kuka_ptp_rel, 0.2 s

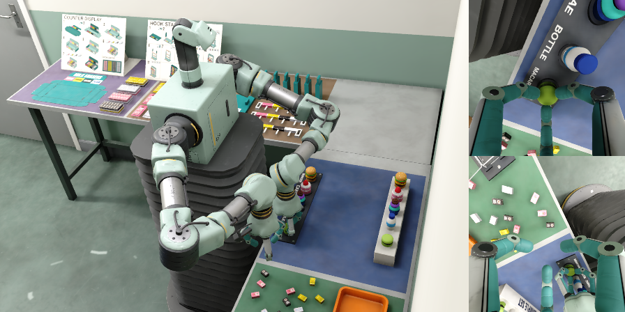R joints 85 64 -95 138 -131 103 103, 332 -275 129, 0 0 -100, -50 87 0, 46, tips 0 -32 133, 27 15 133, -27 16 133. L joints 72 -1 -99 104 -143 104 134, 339 -92 29, 0 0 -100, 50 86 0, 27, tips 0 23 133, 19 -10 132, -17 -11 132. Torso joints 389. Base. Camera 732 -1162 1262, -36 70 -62, 92 37 -11

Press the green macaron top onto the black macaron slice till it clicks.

L: PTP_REL {A1 0.20, A2 -0.04, A3 -0.06, A4 0.14, A5 0.07, A6 0.02, A7 -0.28}
L: GRIP(27.9)
L: SET_thumb({thumb_x 0.0, thumb_y 15.0, thumb_z 8.0})
L: SET_index({index_x 18.0, index_y -10.0, index_z 12.1})
L: SET_middle({middle_x -18.0, middle_y -11.0, middle_z 12.1})
